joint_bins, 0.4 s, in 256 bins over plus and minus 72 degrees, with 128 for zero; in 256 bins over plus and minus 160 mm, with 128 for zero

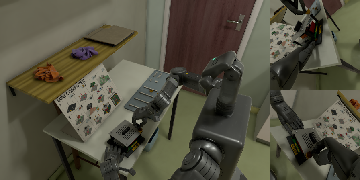R joints 75 31 -82 129 40 -88 72, 389 -21 103, 1 0 -100, 93 37 1, 0, tips 15 48 120, 22 53 123, 5 50 121, -10 43 56, -22 42 51. L joints 39 61 -54 113 71 -44 -31, 427 196 -10, 21 0 -98, -36 93 -7, 30, tips 55 -104 74, 27 -143 96, 4 -154 102, -18 -145 97, -40 -123 85. Torso joints 250. Base. Camera 43 653 990, 37 -67 -64, -87 -49 0

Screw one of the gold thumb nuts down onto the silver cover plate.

131 127 132 129 134 125 127 74 126 97 138 131 147 132 128 148 134 128 125 135 128 127 133 128 128 128 128 128 128 128 40 128 128 128 128 128 128 128 129 128 128 128 128 128 128 128 128 128 128 128
